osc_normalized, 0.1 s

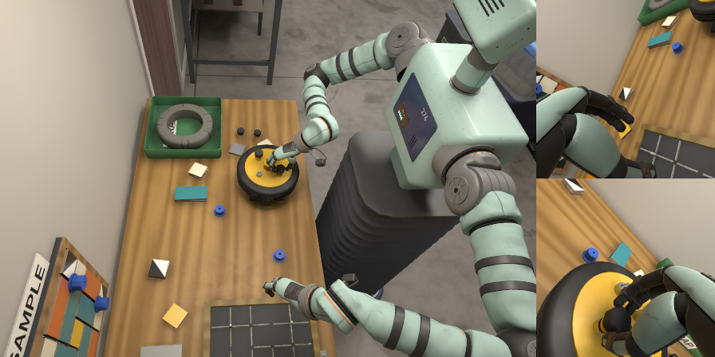R 361 -49 1007, -1 -1 -100, 100 -7 -1, 28, tips 12 19 104, 21 60 105, 6 59 105. L 399 377 1102, 0 0 -100, -83 56 1, 47, tips 13 -9 105, 20 -69 106, 6 -69 105. Base. Camera 522 587 1898, -11 -55 -83, -99 6 9

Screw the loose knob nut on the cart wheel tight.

[0.002, -0.003, -0.003, 0.011, 0.001, 0.333, 0.23, 0.000, 0.000, 0.000, 0.000, 0.000, 0.000, 0.000, 0.000, 0.000, 0.000, -0.004, 0.001, 0.000, 0.000, 0.000, -0.16, 0.000, 0.000, 0.000, 0.000, 0.000, 0.000, 0.000, 0.000, 0.000, 0.000, 0.000, 0.000]
